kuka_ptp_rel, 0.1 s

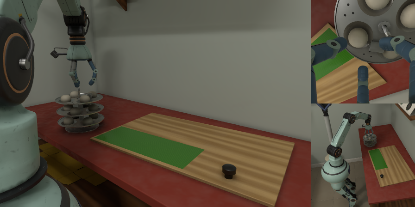R joints -48 41 73 -4 63 22, 406 447 208, 0 0 -100, 88 47 0, 52, tips 0 -34 147, 29 17 146, -29 17 147. Torso joints 312. Base. Camera -78 -383 362, 72 64 -26, 66 -75 -1

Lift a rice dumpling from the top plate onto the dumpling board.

PTP_REL {A1 0.18, A2 -0.41, A3 0.93, A4 -0.02, A5 -0.62, A6 -4.03}
